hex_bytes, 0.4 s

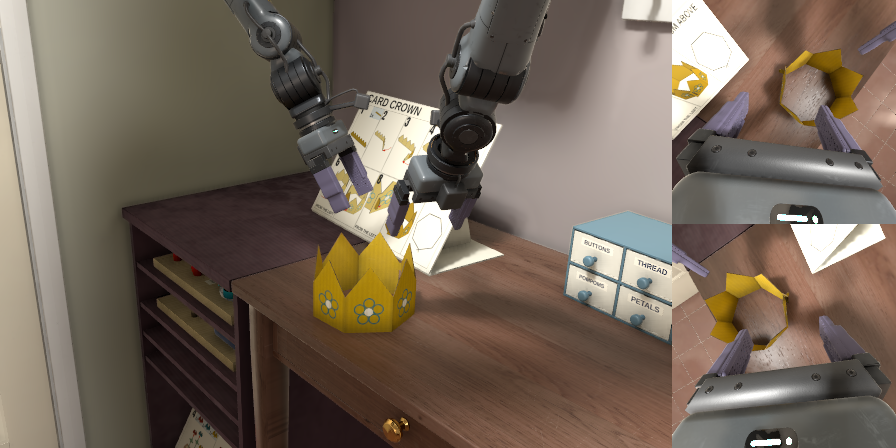R 141 355 979, -15 86 48, 95 0 30, 94. L 32 354 1100, 46 86 -20, -40 0 -92, 94. Base. Camera 521, 1 35 94, 100 -1 0

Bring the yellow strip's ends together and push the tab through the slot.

done
